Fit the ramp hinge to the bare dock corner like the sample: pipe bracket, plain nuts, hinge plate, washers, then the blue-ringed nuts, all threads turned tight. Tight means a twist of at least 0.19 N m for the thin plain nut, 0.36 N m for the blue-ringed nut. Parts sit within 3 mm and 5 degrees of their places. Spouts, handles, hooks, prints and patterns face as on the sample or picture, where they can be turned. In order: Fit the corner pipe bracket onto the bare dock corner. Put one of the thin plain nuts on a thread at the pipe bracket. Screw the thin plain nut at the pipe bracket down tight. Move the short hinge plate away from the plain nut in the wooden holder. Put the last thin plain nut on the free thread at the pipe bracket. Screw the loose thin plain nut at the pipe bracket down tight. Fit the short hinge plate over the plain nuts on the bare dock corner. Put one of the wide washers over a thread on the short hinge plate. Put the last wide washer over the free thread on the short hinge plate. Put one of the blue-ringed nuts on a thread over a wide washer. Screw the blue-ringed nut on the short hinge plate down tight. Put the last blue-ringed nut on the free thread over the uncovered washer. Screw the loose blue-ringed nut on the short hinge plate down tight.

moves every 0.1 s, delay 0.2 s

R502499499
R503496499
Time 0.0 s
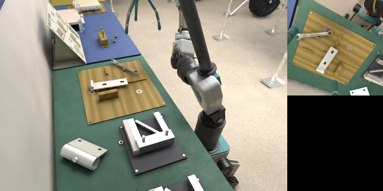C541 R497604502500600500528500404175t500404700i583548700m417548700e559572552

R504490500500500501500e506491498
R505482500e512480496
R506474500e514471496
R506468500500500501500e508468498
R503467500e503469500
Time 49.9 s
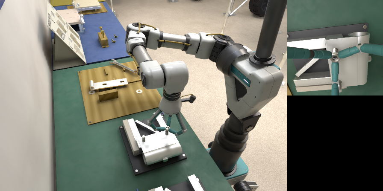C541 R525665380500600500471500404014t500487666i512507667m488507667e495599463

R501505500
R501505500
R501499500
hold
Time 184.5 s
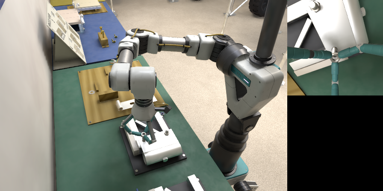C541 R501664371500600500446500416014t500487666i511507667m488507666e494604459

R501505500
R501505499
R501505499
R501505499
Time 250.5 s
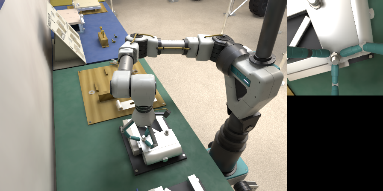C541 R501670372500600500450500413020t500484668i515508667m485509668e494609460

R501499499500557501500t500501499i499500499m501499499
R501499499500567500500t500504497i495498497m504498497
R501499499500572500500t500507495i492496495m508496495
R501499500500574500500t500508495i490495495m509495495
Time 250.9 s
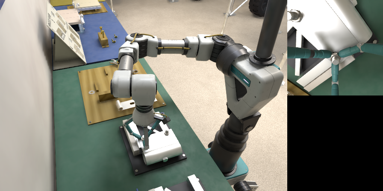C541 R501670372500600500410500456017t500486668i513507667m487508667e494609459

R501499500500574500500i491495495
R501499500500575500500
R501499500500575500500
R501498500500575500500e500496502
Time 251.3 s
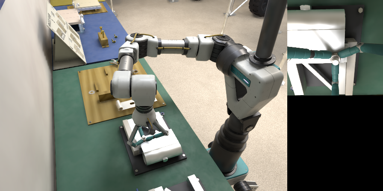C541 R501671372500600500409500542014t500487667i512506667m488507667e494609459

R501498500500574500500
R501498500500574501500
R501499500500574501500
R502499500500575501500
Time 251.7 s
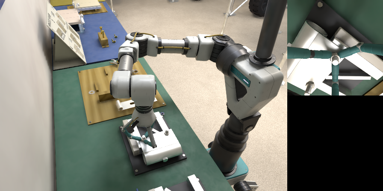C541 R501671372500600500476500597014t500487667i512506666m488507667e494607460

R502499500499575500500
R502499500499575500500
R502499500500574500500
R502499500500574500500e501496501
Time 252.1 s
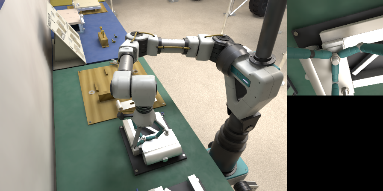C541 R501671371500600500561500579014t500487667i512506666m488507667e494607460

R502499500500574500500
R502498500500575500500
R502499500500575500500
R502499500500575500500
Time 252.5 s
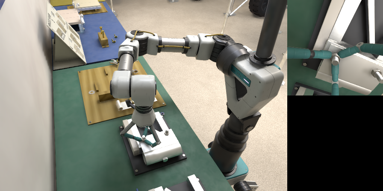C541 R501671372500600500600500502014t500487667i512506666m488507667e494605460

R502499500500574501500
R502498500500570501500
R502498499500549500500
R502498499500526500500
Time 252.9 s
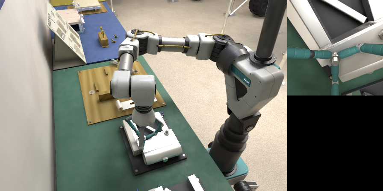C541 R501671372500600500565500424014t500487666i512507666m488507667e494604460

hold
hold
hold
R502498499500497500500t500505497i494496497m506496496
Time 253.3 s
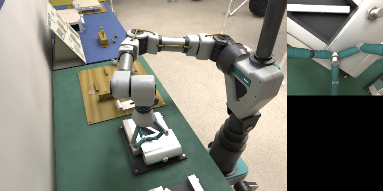C541 R501671372500600500546500411014t500487667i512507666m488507667e494604460

R502498499500491500500t500502499i498499499m502499499
R502498500500476500500t500499500i501500500m500501500
R501499500500459501500t500499500i501501500m499501500e500500502
R501499500500443501500t500498500i502501500m499501500
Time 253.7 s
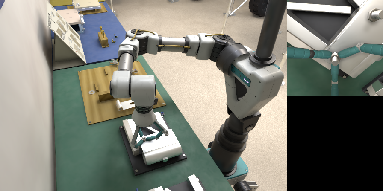C541 R501671372501600500555500416016t500486667i512507667m487507667e494605460

R501499499500433500500t500498500i502501500m499501500
R501499499500428500500t500497500i503501500m498502500
R501499499500426500500i502501500
R501499499500425500500
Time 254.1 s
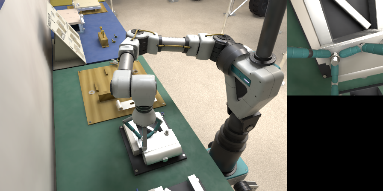C541 R501671372500600500597500476022t500483667i515508667m485509667e494605460

R501499500500425500500
R501500500500426500500t500499500
R502499500500426500500
R502499499500426501500
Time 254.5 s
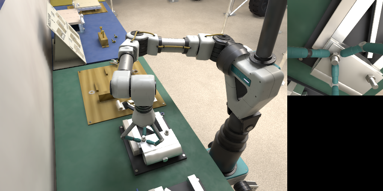C541 R501671372500600500579500561024t500482667i516509667m484510667e494607460

R502499499500425501500
R501499499500425500500
R501499500500426500500
R501499499500426500500e500501501
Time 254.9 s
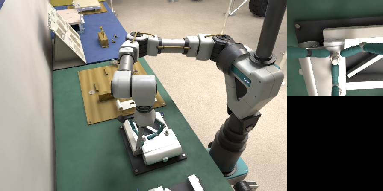C541 R501671372500600500502500600025t500481667i516509667m484510667e494608460

R501499499500426500500
R501499499500425500500
R501499500500425500500
R501499500500425500500
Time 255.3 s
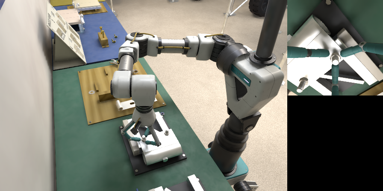C541 R501671372500600500423500564025t500481667i516509667m484510667e494608460

R501499500500426500500
R501499499500426500500
R501499499501426500500
R501499499500425500500
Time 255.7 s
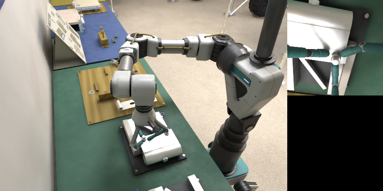C541 R501671372500600500402500480025t500481667i516509667m484510667e494609460

R502499499500429500500
R501499500500450500500
hold
hold
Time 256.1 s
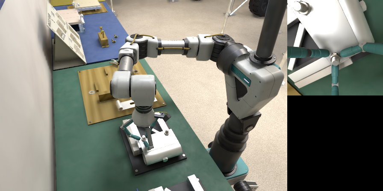C541 R501671372500600500448500415025t500481667i516509667m484510667e494610459

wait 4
R501499499
hold
hold
R501499499500502500500t500504500i496498500m504497500
R501499499500508500500
R501499499500524500500t500504500m504498500
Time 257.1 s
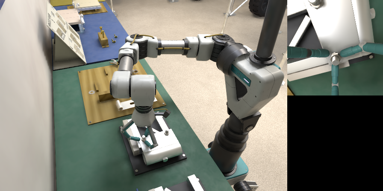C541 R501671372500600500453500412025t500481667i516509667m484510667e494610459

R501499499500541501500t500504500i501500500m504498500
R501499499500557501500t500501499i499500499m502499499e500497501
R502499499500567500500t500503498i495498498m504497497
R502499499500572500500t500506496i491496496m507495495
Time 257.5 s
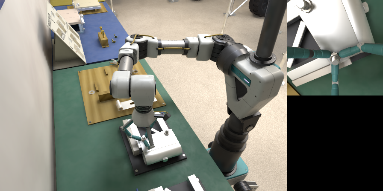C541 R501671372500600500428500431017t500486668i514507667m488507668e494610459

R501499499500574500500t500508495i490495495m509495494
R501499499500574500500t500507496
R501499499500575500500m509495495
R501499499500575500500t500506497e500497502
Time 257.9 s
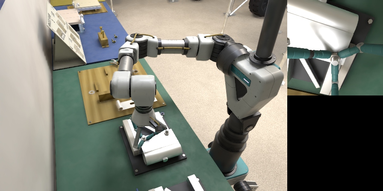C541 R501671372500600500400500510014t500487666i512507666m488507667e494609459

R501499499500575500500
R501498499500574501500
R501499499500574501500
R501499499500574500500
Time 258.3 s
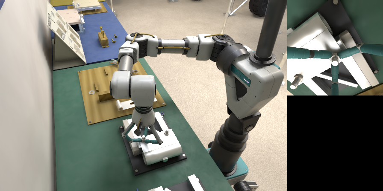C541 R501671372500600500446500584014t500487666i511507666m488507667e494608460

R501499499500575500500
R501499499500575500500
R501499499500575500500
R501499499500574500500e500495501
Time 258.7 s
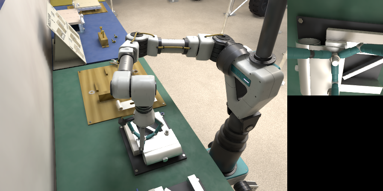C541 R501671372500600500531500595014t500487666i511507666m488507667e494608460

R501499499500574500500
R501498499501574500500
R502499499500575500500
R501499499500575500500
